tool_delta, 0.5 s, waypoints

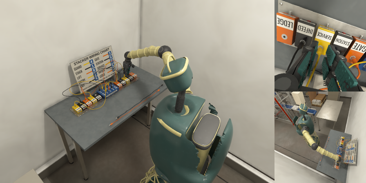R -105 1232 1846, -12 98 13, -66 2 -75, 21. Base. Camera 2212, 1 63 78, 100 -1 0

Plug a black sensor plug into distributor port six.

R582441438524541464538 B500500500
